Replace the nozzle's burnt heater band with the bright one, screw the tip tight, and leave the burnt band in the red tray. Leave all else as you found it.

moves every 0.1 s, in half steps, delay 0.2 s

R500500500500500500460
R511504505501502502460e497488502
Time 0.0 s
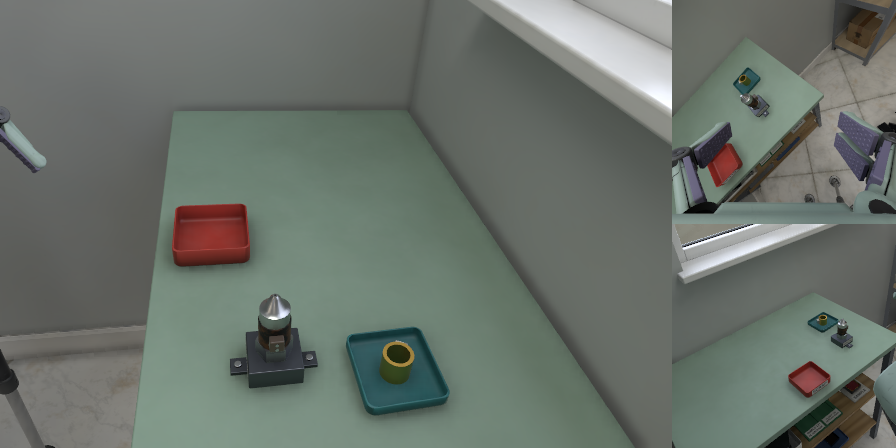C537 R431571337564576492450533420120e343595313

R527508513504504502460e489470508
R541512519508508504460e482448516
R548516522513516508460e487432519
R548516522518524512460e508432514
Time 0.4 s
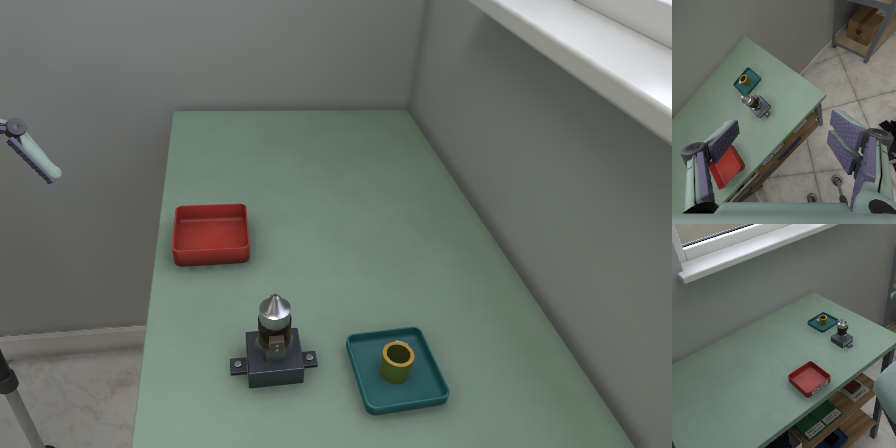C537 R435572338563577492448534422103e342592314

R545516522521528512467
R542516521521528512500
R542516521519528513500e550460501
R545514522519528513500e557464501
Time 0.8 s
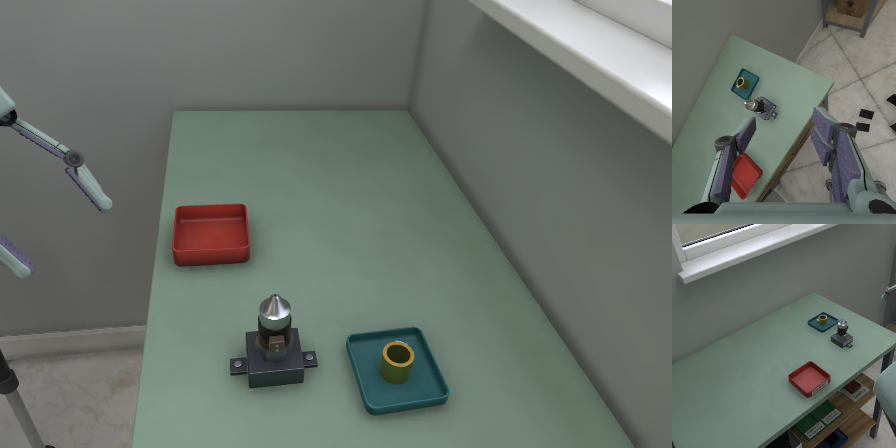C537 R444575343555583492433538436066e343578317

R545516522519528513500e555462505
R542516521518530514500e555466505
R542516521517532513500e567478501
R542518521515532514500e578492498
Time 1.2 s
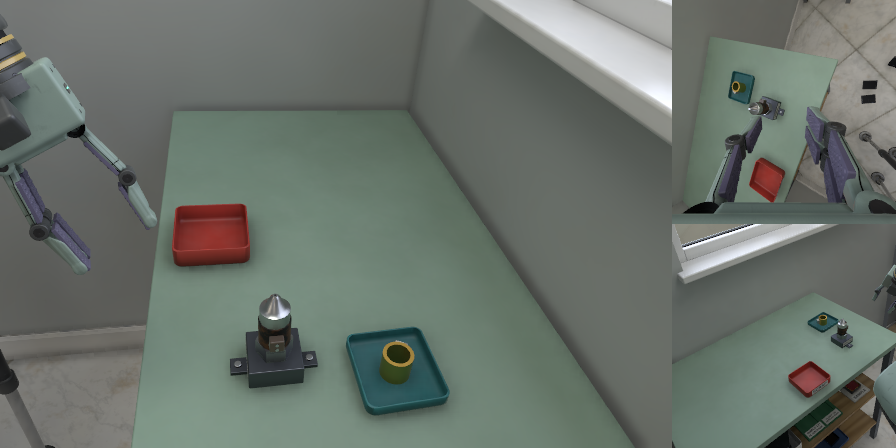C537 R455579348543590494416538460056e357568318

R544518520515530514500e580498499
R541516519513530515500e580502501
R541518519512532513500e580504504
R542518521511532515500e579506507
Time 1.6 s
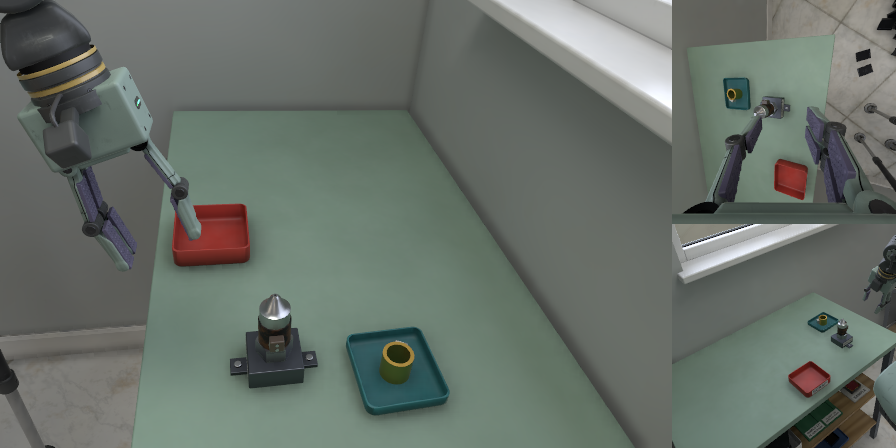C537 R463582351534594496407532481056e369567317

R542520521511532515500e573500512
R541520519511532515500e568500515
R540520518508532514500e562498517
R541520519508534514500e558492522
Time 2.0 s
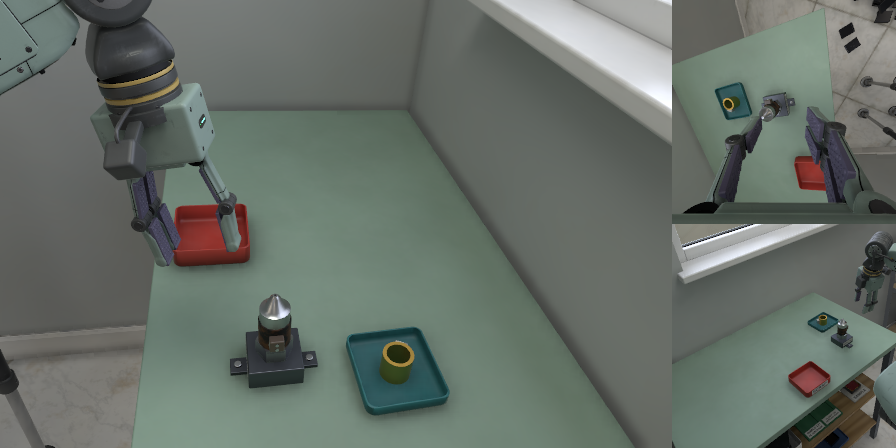C537 R472587356520598497403520509056e389568320

R540522521506534515500e553486526
R538522519505532514500e550488525
R536522519504530512500
R536524516504526512500
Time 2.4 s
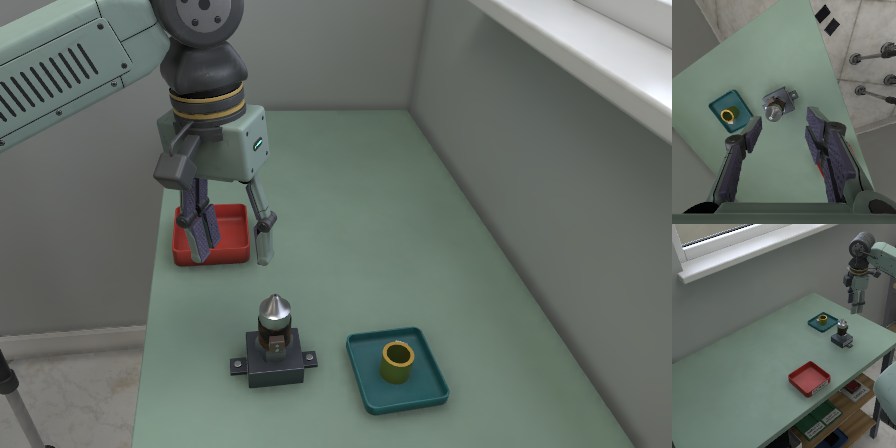C537 R481591360509600499406509533056e401566325

R535526517503522510500
R531528515500516507500
R525530511500510503500
R516522505
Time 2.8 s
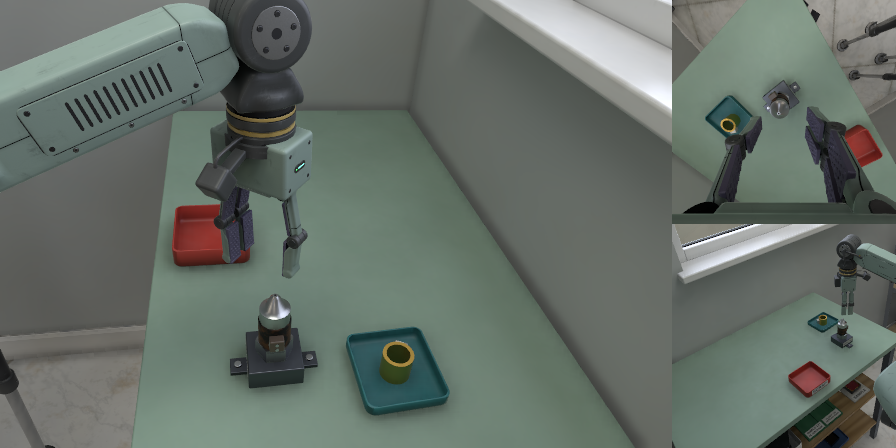C537 R487596363501600500412501547056e408565328

R507510503
hold
hold
hold
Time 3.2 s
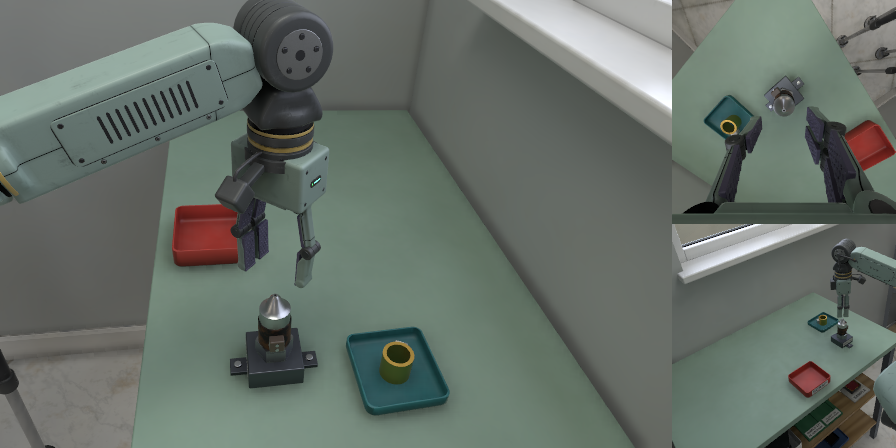C537 R490600364500600500413500550056e411566330

R499516498
R498532497
R498548497501500502500
R498556497
R499556498
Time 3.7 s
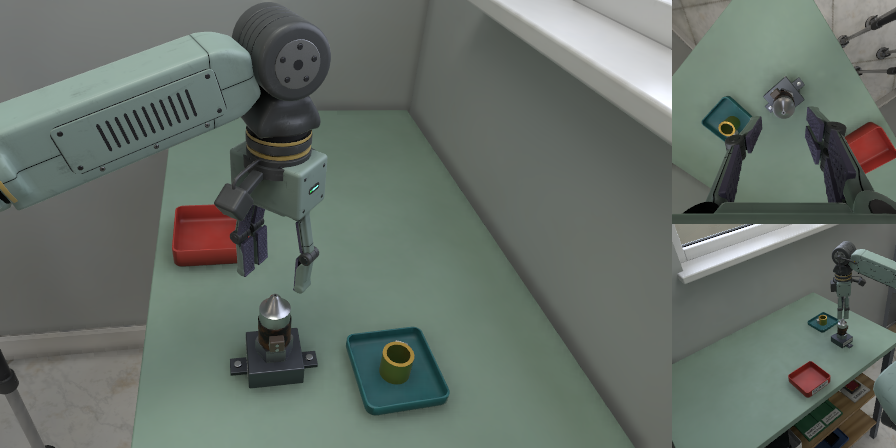C537 R490603364500600500413501550056e411568329

R499546498
R499534498
R500524500
R500514500
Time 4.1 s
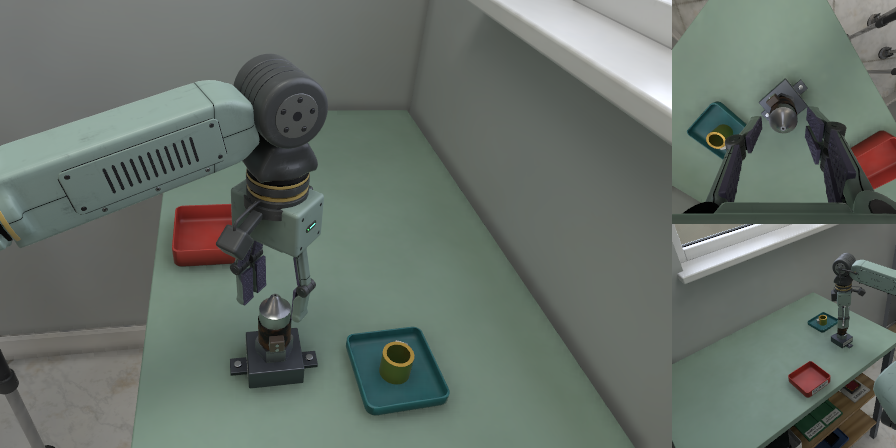C537 R489615364500600500413500550056e410573326

hold
hold
hold
hold
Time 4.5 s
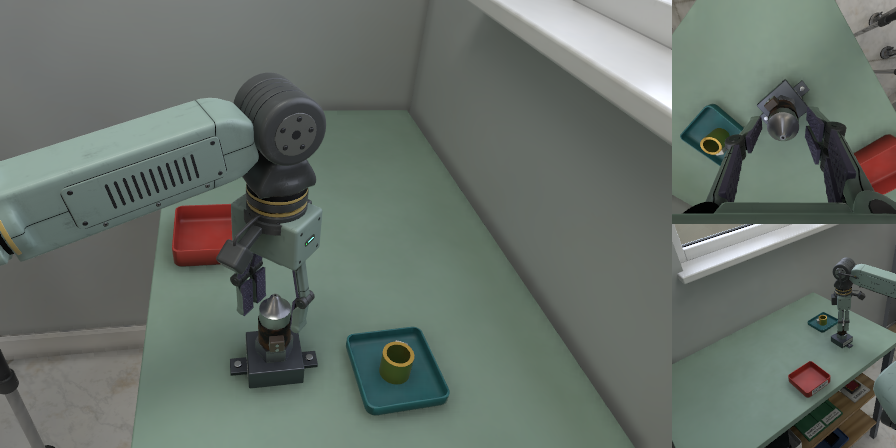C537 R489617364500600500413500550056e410574325

R500500500500500500460
R500500500500500500460
R500500500500500500460
R500500500500500500460
R500500500500500500460
R500500500500500500462
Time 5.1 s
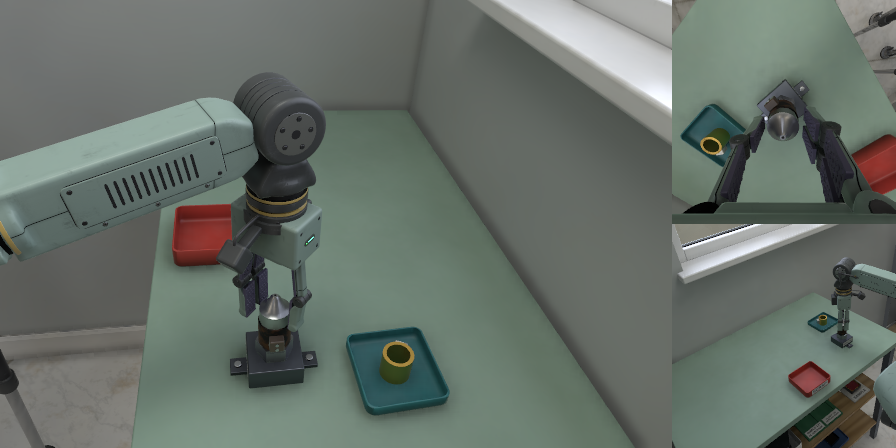C537 R489617364500600500413500550041e410574325

hold
hold
hold
R498500501
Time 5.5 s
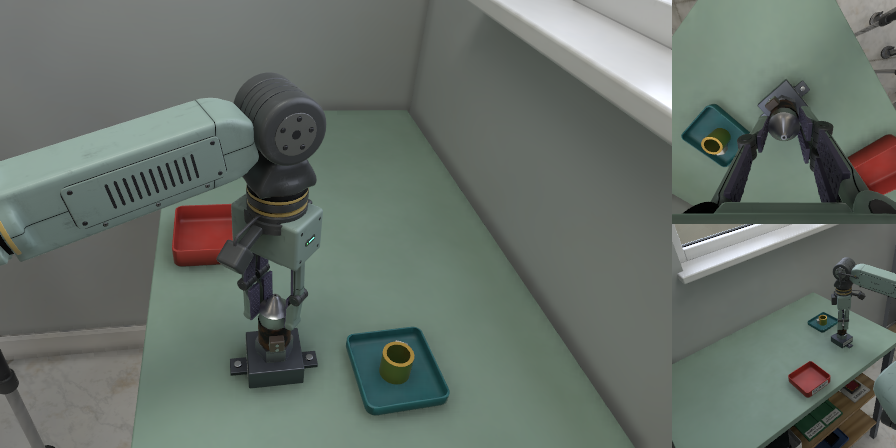C537 R490617364500600500413500550037e410574325

R498500501500492500500
R498498501500476500500
R498498501500450500500e508518497
R498498501500418500500
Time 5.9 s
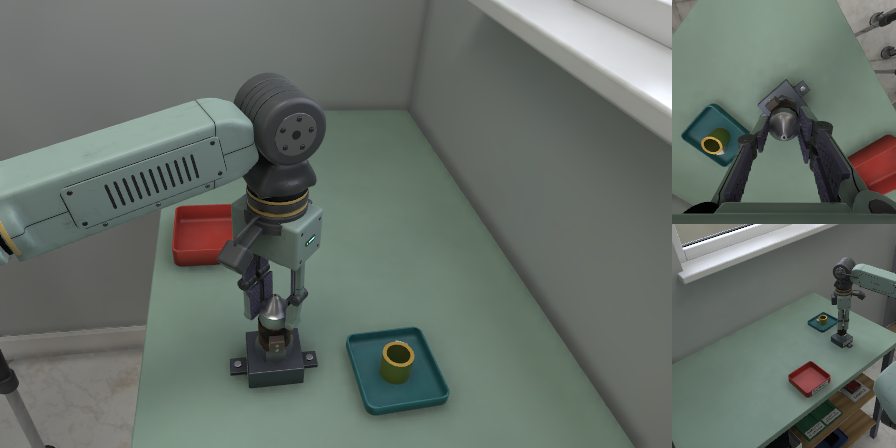C537 R490617364500600500411500547037e410574325

R498498501500396500500
R498498501500386500500e501498502
R500498500500386500500
R500498500500386500500
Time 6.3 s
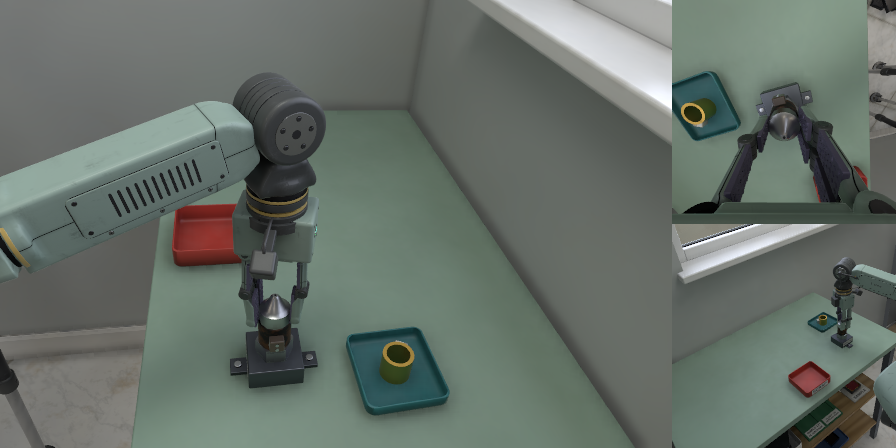C537 R490617364500600500401500489037e411578324

R500498500500390500500e501496502
R500498500500388500500
R500498500500388500500
R501498502500388500500e498494501
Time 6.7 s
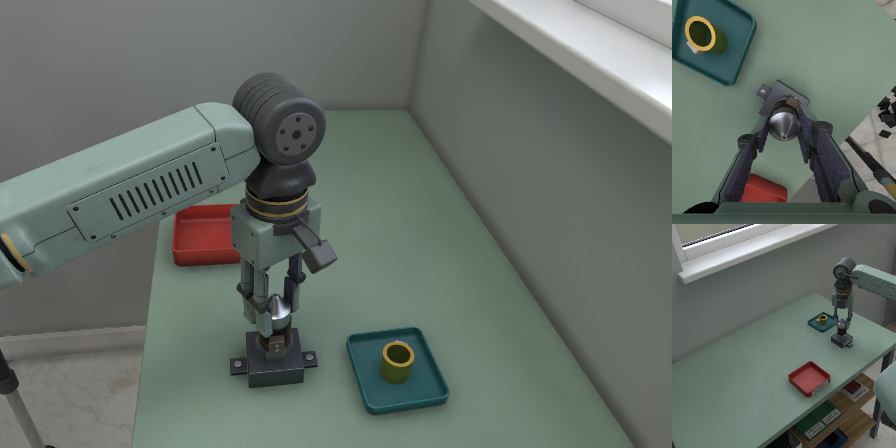C537 R490617364500600500440500420037e411578324

R501500502500390500500
R501500502500390500500
R501500502500390500500e498494501
R501500502500388500500
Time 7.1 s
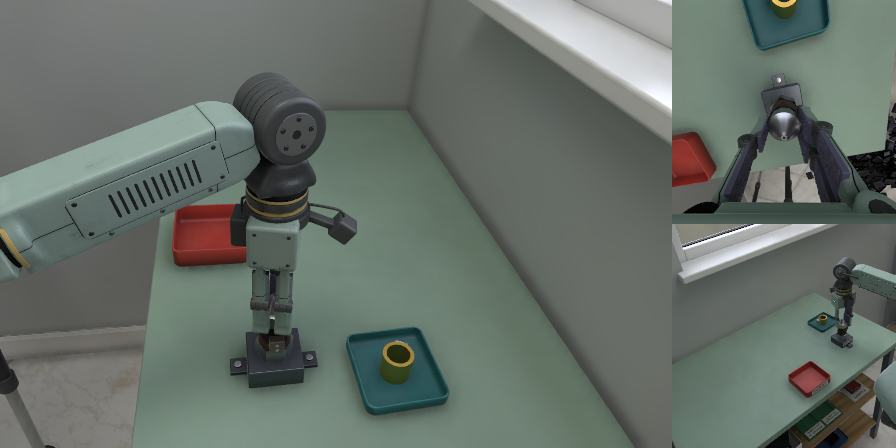C537 R490617363500600500516500401037e412579324

R501500502500388500500e500502500
R500500503500386500500e498496501
R500500503500386500500
R500500503500390500500e500500500
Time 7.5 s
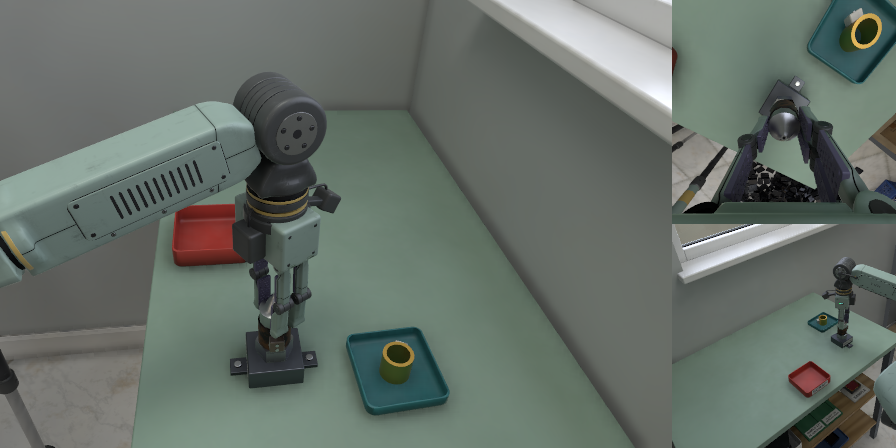C537 R490617363500600500583500444037e411578324

R500500503500390500500e496492501
R500500503500388500500
R500500503501388502500e499504498
R500500503501388502500e498494501
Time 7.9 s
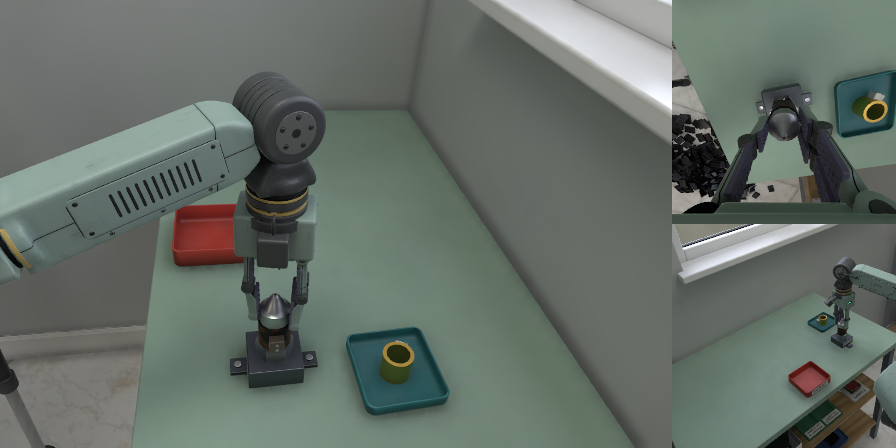C537 R490617363500600500599500510037e411578324

R500500503500386500500
R500500503500386500500e503504500
R500500503500390500500e502494503
R500500503500388500500
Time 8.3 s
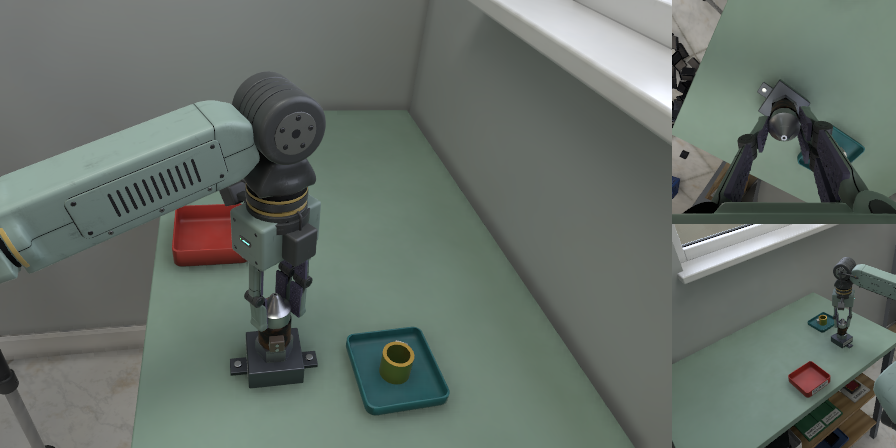C537 R490617363500600500561500579037e411578324

R500500503498404501500
R500500503498432501500
R500500503500462500500
R500500503500484500500
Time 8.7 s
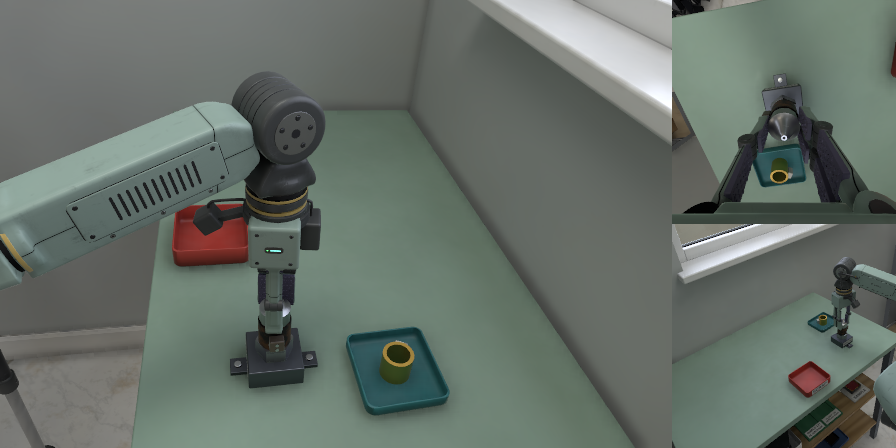C537 R490617363500600500489500599037e412580324

hold
hold
R500500503500500500511
hold
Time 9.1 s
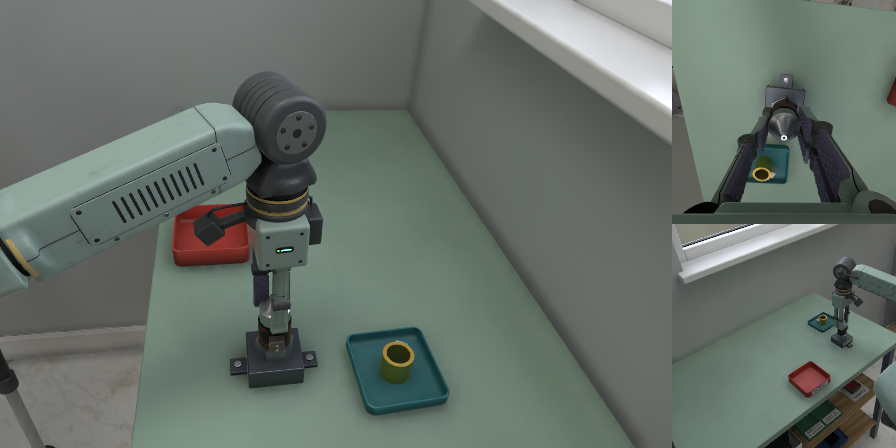C537 R490617363500600500472500596037e412581324

hold
hold
R499500498500502500500
R500500497500516500500
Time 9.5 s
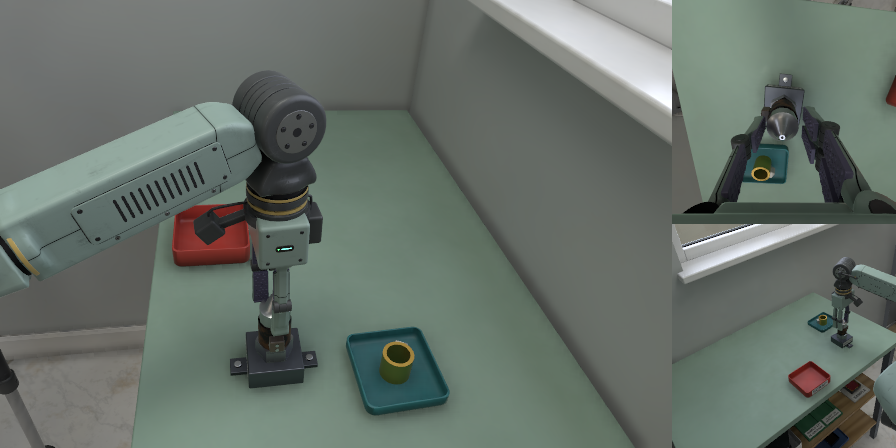C537 R490617364500600500472500596048e413581324

R500498497500534500500
R502500499500566500500
R500500500500594500500e491472504
R500500500500608500500
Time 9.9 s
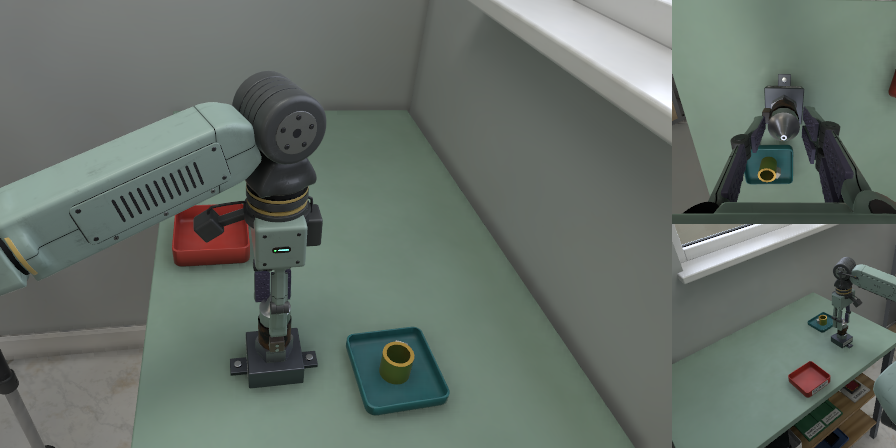C537 R490617363500600500489500599048e412579324

R500498500500610500500
R499500498500610500500
R499500498500612500500
R500500500500612500500
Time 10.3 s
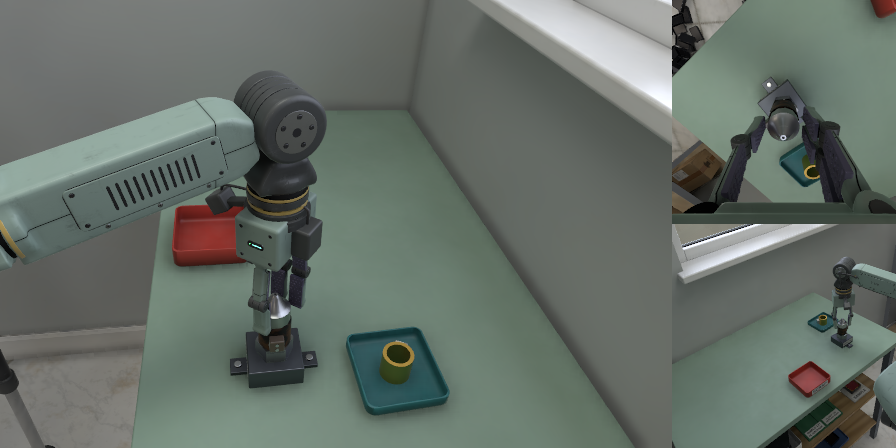C537 R490617364500600500552500585048e410575325

R500500500500608500500e494482505
R500500500500610500500e494492502
R500500500500608500500e496496501
R500500500500610500500e499504498
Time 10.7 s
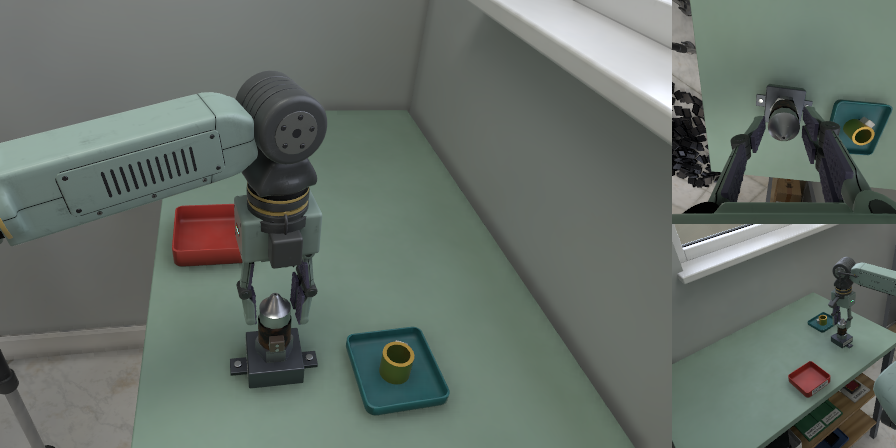C537 R490617363500600500598500522048e409569327

R500500500499610498500
R500500500500610500500e500506497
R500498500500612500500
R500500500500610500500e498498501
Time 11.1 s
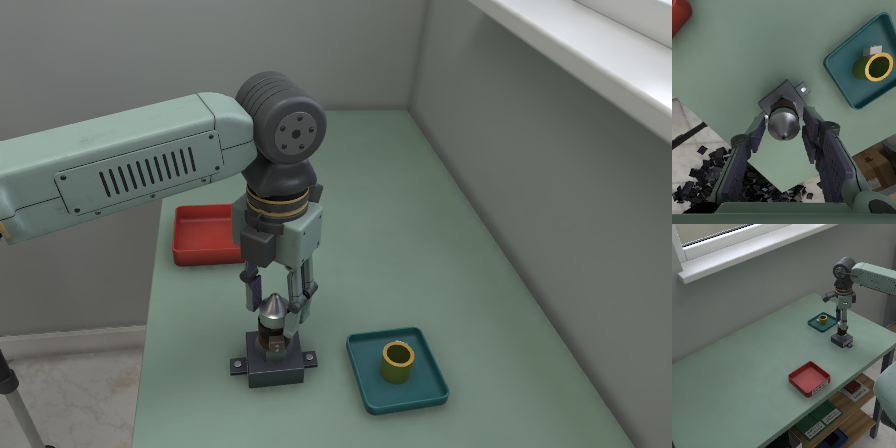C537 R490617363500600500585500447048e408569327

R500500500499612498500e500500500
R500500500500610500500
R500500500500608500500e500506497
R500500500500608500500
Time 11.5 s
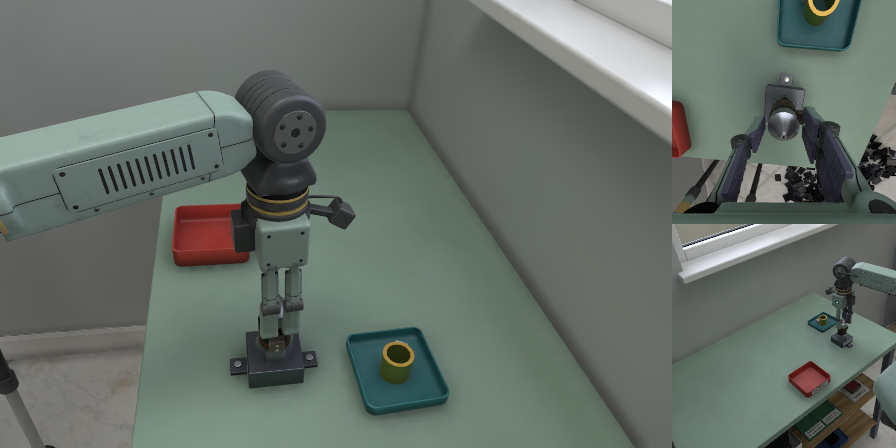C537 R490617363500600500520500402048e408569327

R501502502500612500500e500506497
R500500500500612500500e502502499
R500500500500608500500e500500500
R500500500500612500500e499504498
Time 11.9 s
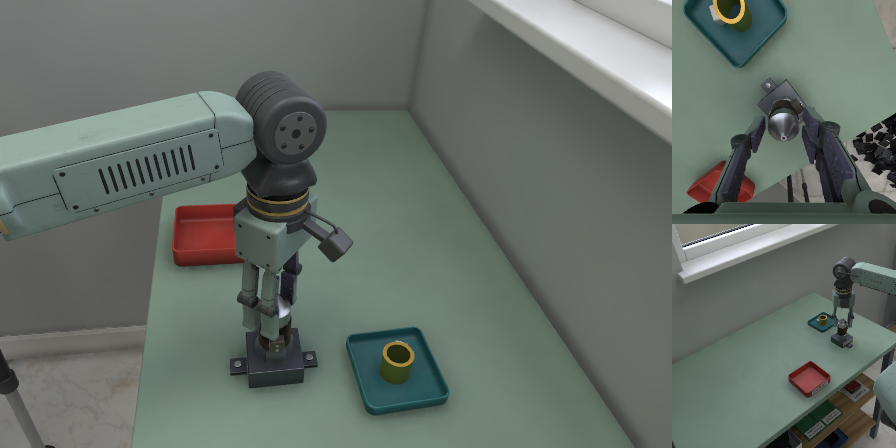C537 R490617363500600500444500417048e408569327

R500500500499610498500
R500500500500610500500e500506497
R500498500500606500500e502504499
R500500500500582500500
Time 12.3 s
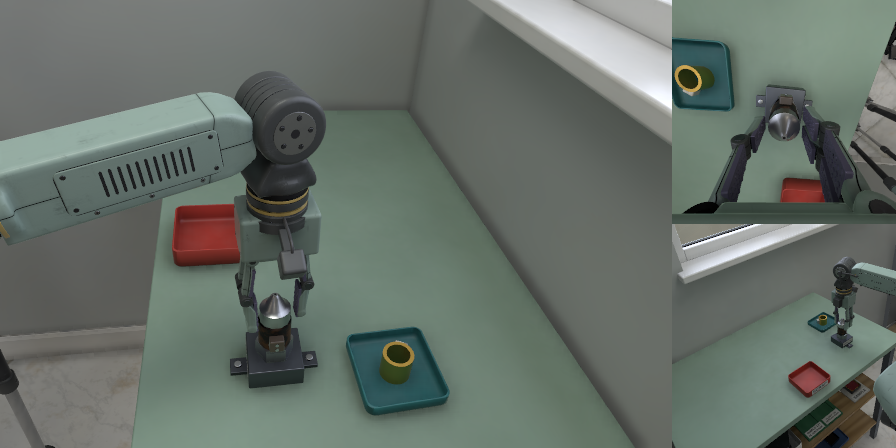C537 R490617363500600500402500481048e408569327

R500500500500552500500
R500500500500526500500
hold
hold
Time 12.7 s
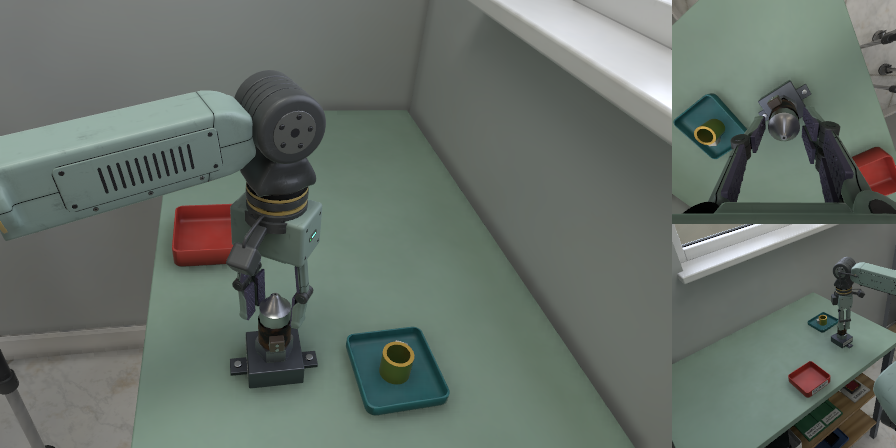C537 R490617363500600500408500539048e408568327

R500500500500500500500
hold
R500500500500500500460
R500500500500500500460
R500500500500500500460
R500500500500500500460
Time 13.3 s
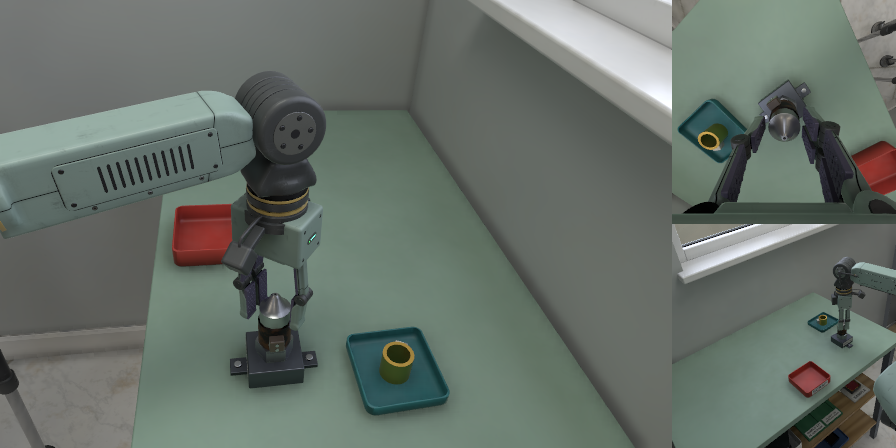C537 R490617363500600500410500543046e408568327

R500500500500500500463
hold
hold
hold
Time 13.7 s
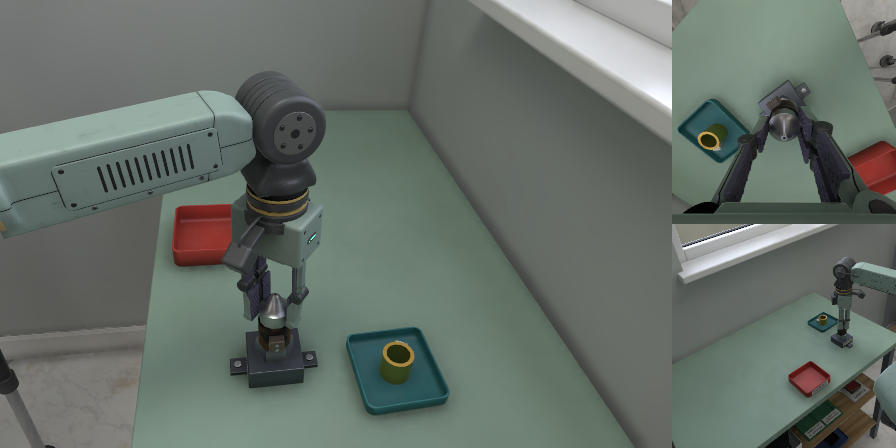C537 R490617363500600500410500543037e408568327

R500500500500498500500
R500498500500484500500
R500498500500464500500
R500498500500434500500
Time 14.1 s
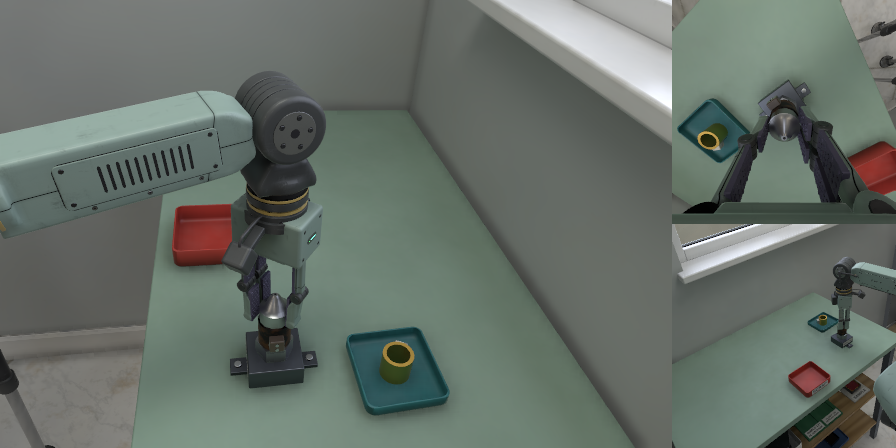C537 R490617363500600500408500539037e408568327

R500498500500408500500
R500498500500394500500
R500498500500392500500
R500498500500390500500
